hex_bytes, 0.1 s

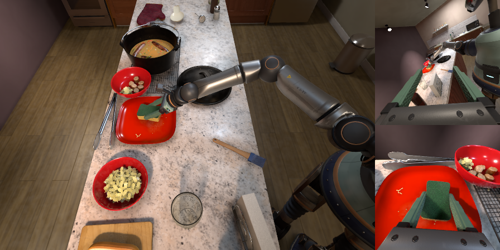R -177 696 547, -78 62 11, 15 2 99, 55. L 416 395 -135, -38 7 92, 87 36 33, 80. Camera 1655, -1 83 56, 100 2 0

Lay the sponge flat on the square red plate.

8048057FD7FE7F67FD533800800800800800800000
